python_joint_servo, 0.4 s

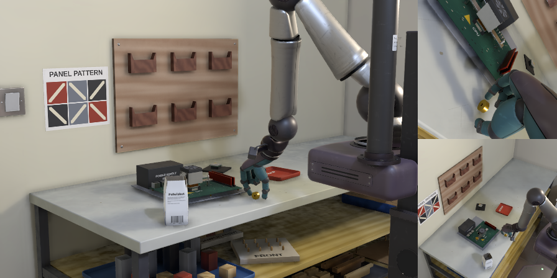R joints -48 41 -19 137 29 -29 -8, 390 112 19, 4 -23 -97, 98 18 -1, 23, tips 15 21 124, 15 73 125, 7 43 74, -10 40 66, -21 39 60. Torso joints 726. Base. Camera -819 1132 445, 81 -57 -17, -58 -82 0
arm.servo_j([-0.843, 0.709, -0.328, 2.391, 0.509, -0.499, -0.135])
arm.gripper.move(0.023)
arm.move_thumb(0.015, 0.021, 0.124)
arm.move_index(0.015, 0.073, 0.125)
arm.move_middle(0.007, 0.043, 0.074)
arm.move_ring(-0.010, 0.040, 0.066)
arm.move_little(-0.021, 0.039, 0.060)
torso.move(0.726)
base.move(0.000, 0.000, 0.000)

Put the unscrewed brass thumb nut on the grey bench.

arm.servo_j([-1.444, 0.982, -0.716, 2.281, 1.215, -0.262, -0.566])
arm.move_thumb(0.015, 0.020, 0.124)
arm.move_index(0.015, 0.074, 0.126)
arm.move_ring(-0.010, 0.040, 0.065)
